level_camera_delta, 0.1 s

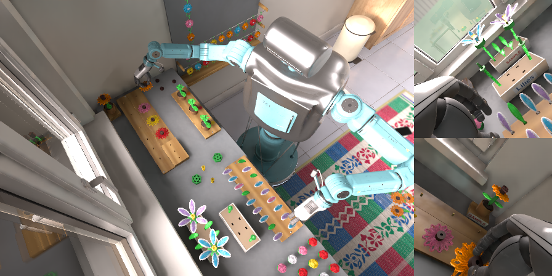R -387 1126 947, 0 100 0, -93 0 -36, 15, tips 16 32 124, 24 62 125, 7 61 125. L 320 1045 206, 0 100 0, 79 0 61, 28, tips 15 -25 124, 24 -68 126, 6 -68 125. Base. Camera 1248, -3 88 47, 100 3 0

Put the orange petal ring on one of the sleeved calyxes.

R501499500500500500485t500507499i499497499m500497499 L501500500500500500499t500501500i500500500m500500500 B486521499
